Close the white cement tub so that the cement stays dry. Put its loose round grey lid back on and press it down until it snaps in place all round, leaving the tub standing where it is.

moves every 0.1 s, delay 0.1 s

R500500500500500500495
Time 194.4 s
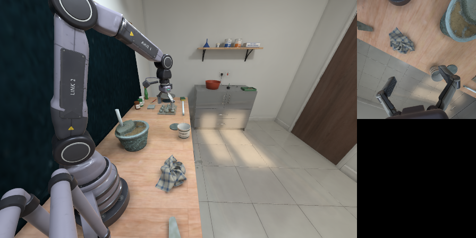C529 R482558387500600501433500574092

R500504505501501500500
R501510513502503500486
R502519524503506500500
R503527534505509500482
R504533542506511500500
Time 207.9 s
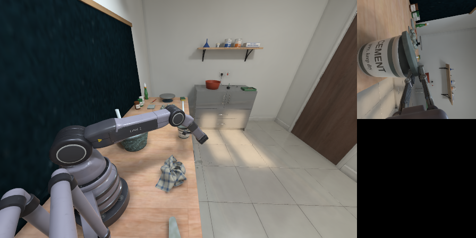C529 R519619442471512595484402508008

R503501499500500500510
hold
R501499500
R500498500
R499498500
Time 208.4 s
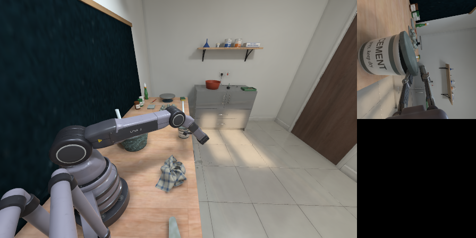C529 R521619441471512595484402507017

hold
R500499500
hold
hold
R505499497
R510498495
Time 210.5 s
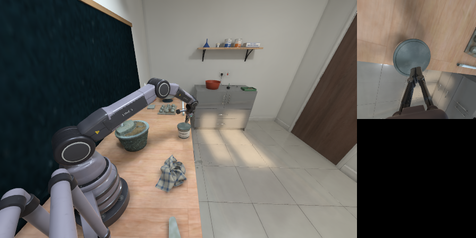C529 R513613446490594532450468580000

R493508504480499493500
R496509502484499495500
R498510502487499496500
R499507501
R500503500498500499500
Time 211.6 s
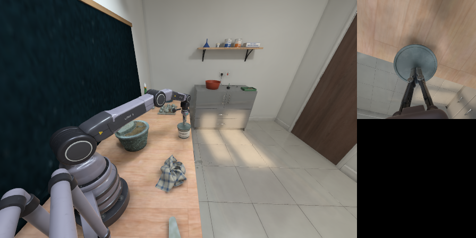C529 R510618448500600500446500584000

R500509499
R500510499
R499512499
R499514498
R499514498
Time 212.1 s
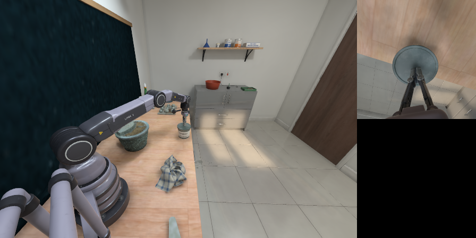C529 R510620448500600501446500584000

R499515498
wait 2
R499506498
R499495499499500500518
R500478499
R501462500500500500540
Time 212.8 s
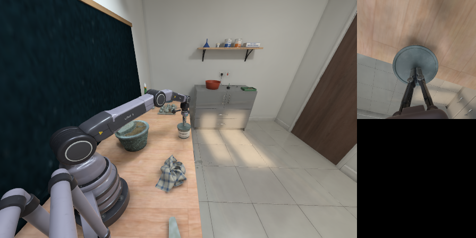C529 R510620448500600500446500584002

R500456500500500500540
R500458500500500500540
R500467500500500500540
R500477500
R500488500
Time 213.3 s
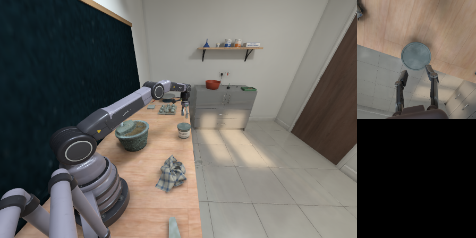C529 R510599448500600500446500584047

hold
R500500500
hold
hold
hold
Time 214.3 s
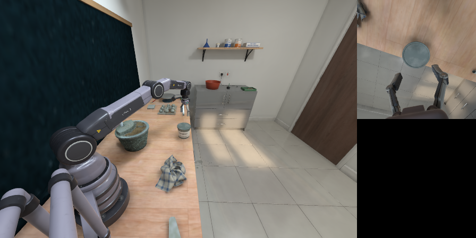C529 R510596448500600500446500584069

hold
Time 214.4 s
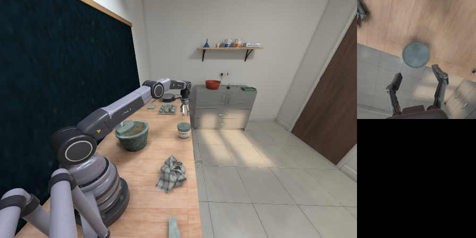C529 R510596448500600500446500584069

hold
hold
hold
hold
hold
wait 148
done
